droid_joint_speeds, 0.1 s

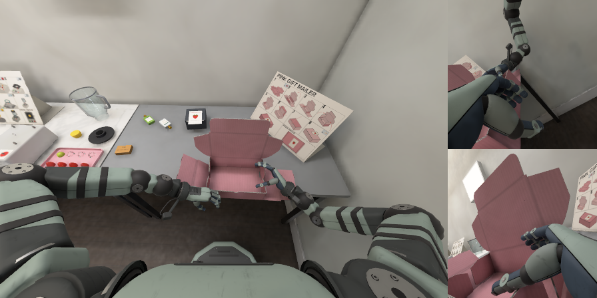R joints 57 60 56 100 -60 -21 -45, 430 -144 885, 8 99 -12, 94 -3 35, 80, tips 15 -7 104, 18 85 105, 3 85 105, -10 85 102. L joints 94 54 51 127 9 -11 -105, 306 52 859, -20 -34 -92, -16 94 -31, 44, tips 13 -11 104, 18 -68 106, 3 -68 105, -11 -69 102. Torso joints 727. Base. Head 0 52. Camera 128 0 1453, 61 0 -79, 0 -100 0

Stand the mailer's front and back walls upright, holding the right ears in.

[0.00, -0.01, 0.00, -0.01, 0.00, 0.00, 0.01, 0.00, 0.000, 0.000, 0.000, 0.000, 0.000, 0.000, 0.000, 0.000, 0.000, 0.000, 0.000, 0.000, 0.36, 0.81, -0.35, -0.03, 0.27, -0.73, -0.64, 0.33, 0.000, 0.000, 0.000, 0.000, 0.000, 0.000, 0.000, 0.000, 0.000, 0.000, 0.000, 0.000, 0.000, 0.000, 0.000, 0.00, 0.00, 0.00]
